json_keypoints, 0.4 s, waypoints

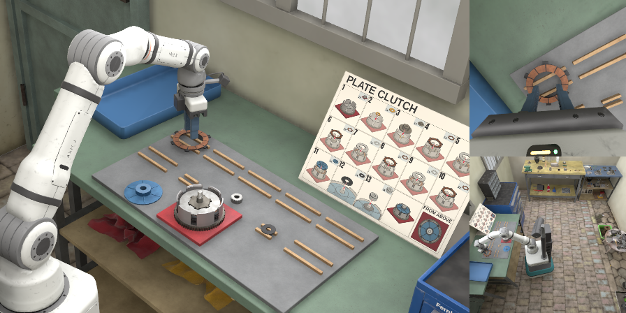R 661 -43 54, 0 0 -100, -63 -78 0, 35. Base. Camera -766 -903 1176, 72 37 -59, 48 -87 5
{"arm": {"points": [660.8, -43.1, 174.0, 678.4, -22.0, 54.0, 644.2, -64.5, 53.9]}, "base": [0.0, 0.0, 0.000]}

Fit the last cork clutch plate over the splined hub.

{"arm": {"points": [661.7, -41.9, 151.3, 679.5, -21.1, 31.3, 644.7, -63.0, 31.3]}, "base": [-0.2, 0.0, 0.000]}
